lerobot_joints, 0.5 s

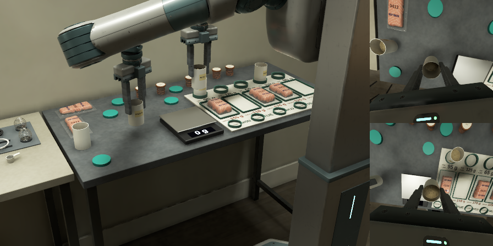R joints 83 -2 -102 97 -98 79 -79, 469 145 179, 0 1 -100, 0 -100 -1, 54. L joints 38 72 -60 121 66 -80 67, 434 419 112, 0 0 -100, 34 -94 0, 54. Torso joints 895. Base. Camera -828 911 761, 78 -42 -47, -48 -88 -1
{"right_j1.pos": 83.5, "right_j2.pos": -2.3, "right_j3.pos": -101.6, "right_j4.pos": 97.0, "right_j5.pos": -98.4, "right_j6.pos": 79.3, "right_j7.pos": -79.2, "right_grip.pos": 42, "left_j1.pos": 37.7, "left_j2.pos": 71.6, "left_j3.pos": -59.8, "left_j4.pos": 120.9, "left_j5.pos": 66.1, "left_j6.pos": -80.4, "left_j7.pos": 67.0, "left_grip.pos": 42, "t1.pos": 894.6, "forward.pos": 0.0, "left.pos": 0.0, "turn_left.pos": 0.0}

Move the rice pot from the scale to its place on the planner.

{"right_j1.pos": 85.7, "right_j2.pos": 11.6, "right_j3.pos": -101.0, "right_j4.pos": 98.5, "right_j5.pos": -96.3, "right_j6.pos": 78.7, "right_j7.pos": -92.0, "right_grip.pos": 36, "left_j1.pos": 41.5, "left_j2.pos": 57.0, "left_j3.pos": -63.2, "left_j4.pos": 130.6, "left_j5.pos": 60.9, "left_j6.pos": -93.8, "left_j7.pos": 70.8, "left_grip.pos": 37, "t1.pos": 894.7, "forward.pos": 0.1, "left.pos": 0.1, "turn_left.pos": 0.0}
